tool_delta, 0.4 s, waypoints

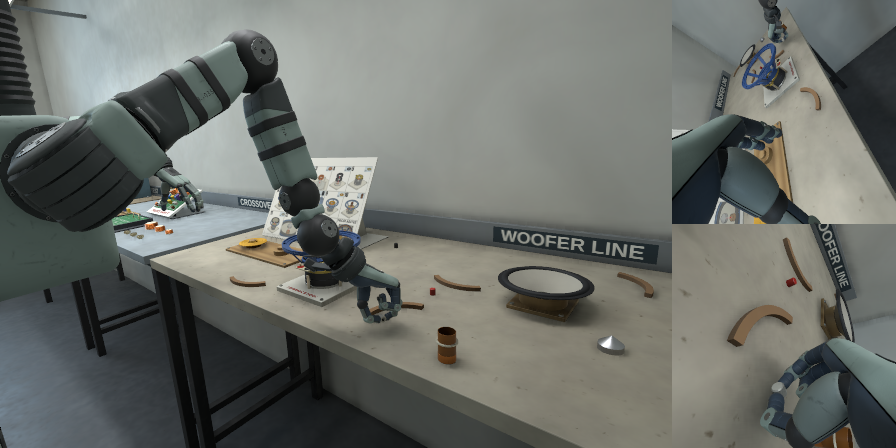R 64 337 624, 12 96 -24, 92 -1 39, 2, tips 15 28 90, 15 48 91, 6 37 55, -8 35 49. L -447 179 1043, 1 100 1, -92 1 39, 81, tips 13 18 100, 17 -93 103, 3 -97 101, -11 -97 98. Base. Camera 351, -2 23 97, 100 7 0

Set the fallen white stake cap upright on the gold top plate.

R501500501501533500498t500502500i500498499m500500501r500500501 L500499500t500500500i501497498m500501500r500499500 B500500500
